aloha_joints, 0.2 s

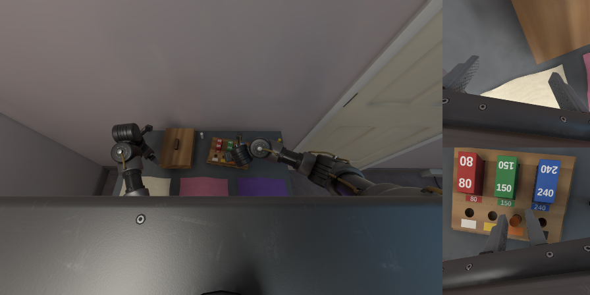R joints 32 18 -71 94 -44 -69 106, 452 -64 870, 41 7 -91, 17 -99 0, 28. L joints 6 -2 21 102 -13 -107 -47, 429 355 910, 0 0 -100, -63 -78 0, 110. Torso joints 945. Base. Head 0 63. Camera 113 0 1621, 45 0 -89, 0 -100 0
[0.109, -0.026, 0.359, 1.775, -0.224, -1.874, -0.819, 1.00, 0.565, 0.319, -1.245, 1.634, -0.775, -1.206, 1.858, 0.25, 0.945, 0.000, 0.000, 0.000, 0.001, 1.099]

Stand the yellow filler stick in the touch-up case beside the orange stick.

[0.109, -0.026, 0.356, 1.775, -0.224, -1.873, -0.816, 1.00, 0.540, 0.368, -1.111, 1.686, -0.919, -1.209, 1.901, 0.25, 0.945, 0.000, 0.000, 0.000, 0.001, 1.099]
